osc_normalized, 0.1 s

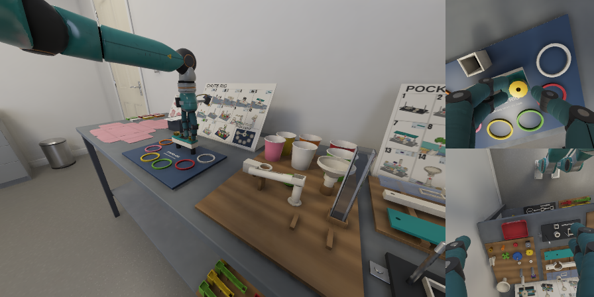R 285 -332 370, 0 0 -100, 0 100 0, 126, tips 0 -75 146, 12 74 147, -12 74 147. L 457 527 92, 1 0 -100, -29 -96 0, 29, tips 0 23 145, 12 -23 147, -12 -23 147. Base. Head 46 24. Camera 172 66 270, 64 66 -41, 72 -70 0

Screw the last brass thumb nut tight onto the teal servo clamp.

[0.000, 0.000, 0.000, 0.000, 0.000, 0.000, -1.00, 0.000, 0.000, 0.000, 0.000, 0.000, 0.000, 0.000, 0.000, 0.000, 0.008, 0.002, -0.001, -0.001, 0.000, 0.330, 0.54, 0.000, 0.000, 0.000, 0.000, 0.000, 0.000, 0.000, 0.000, 0.000, 0.000, 0.000, 0.000, 0.000, 0.000]
